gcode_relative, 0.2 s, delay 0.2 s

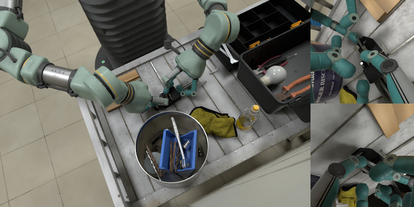R 556 -88 28, -6 43 -90, -36 83 42, 10, tips 0 0 146, 17 10 108, -17 9 108. L 551 -30 48, 9 -77 -63, -93 16 -33, 13, tips 0 6 149, 16 -10 108, -17 -9 109. Base. Camera 858 -147 643, -43 9 -90, 44 89 -12

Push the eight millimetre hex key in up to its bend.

T1 G91 G1 X0.0 Y0.0 Z0.0 A0.0 B0.0 C0.0 S10.2
T2 G91 G1 X0.5 Y7.4 Z-5.4 A1.0 B0.2 C-0.6 S9.6
T2 M100 (thumb) 0.0 -1.2 -0.7
